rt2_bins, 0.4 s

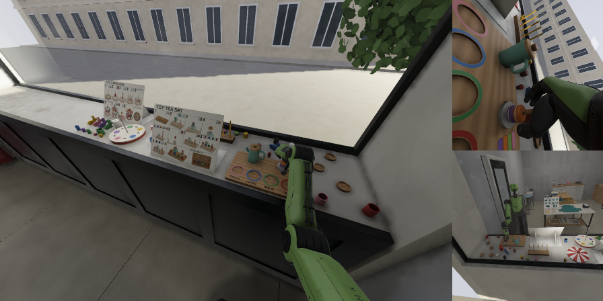R 755 -63 78, 44 -32 -84, 70 71 10, 48, tips 15 15 124, 24 78 125, 6 79 125, -10 40 66. Base. Camera 130 29 599, 73 26 -63, 34 -94 0

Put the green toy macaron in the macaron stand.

0 130 123 164 132 136 122 126 128 128 128 128 128 128 128 128 128 128 128 128 128 128 128
